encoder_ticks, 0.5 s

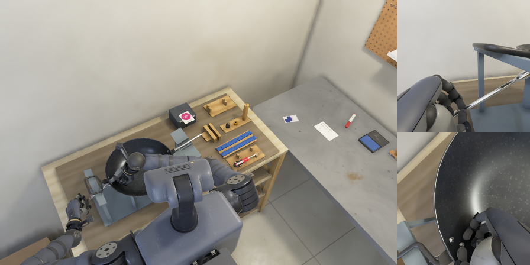R joints 48 11 -63 92 40 -75 138, 533 114 167, 5 85 -53, 45 -49 -74, 5, tips 18 32 106, 18 62 108, 7 43 75, -10 40 66, -21 39 60. L joints 53 62 -104 98 115 33 -3, 542 239 91, 43 -57 -70, -90 -17 -41, 0, tips 17 -41 105, 19 -56 107, 7 -45 63, -10 -43 56, -22 -41 51. Torso joints 773. Base. Camera -297 181 1478, 52 -33 -78, -51 -86 2
2591,2174,1335,3090,2509,1189,3619,5,18,32,106,18,62,108,7,43,75,-10,40,66,-21,39,60,2656,2752,867,3165,3359,2427,2017,0,17,-41,105,19,-56,107,7,-45,63,-10,-43,56,-22,-41,51,773,0,0,2048

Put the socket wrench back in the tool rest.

2583,2218,1296,3142,2428,1276,3573,6,17,32,106,18,61,108,6,43,74,-11,40,66,-21,39,60,2795,2764,830,3126,3479,2078,2011,1,21,-62,92,28,-27,74,7,-45,63,-11,-42,56,-21,-41,52,772,0,0,2048
